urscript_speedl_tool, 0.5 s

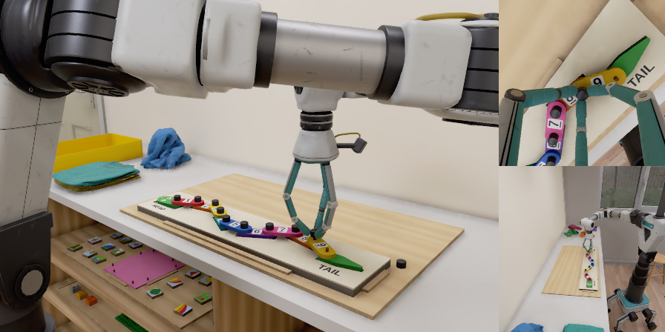R 120 347 786, 0 100 0, -56 0 -83, 14, tips 0 -13 199, 12 8 199, -11 6 200. Base. Camera 409, -1 26 96, 100 2 0

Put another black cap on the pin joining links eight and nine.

speedl(in_tool([0.000, 0.000, 0.008, 0.00, 0.00, 0.00]), a=5)
rq_move(255)
set_thumb([0.000, 0.002, 0.001])
set_index([0.002, -0.001, -0.001])
set_middle([0.002, 0.001, -0.001])
set_base([0.000, 0.000, 0.000])
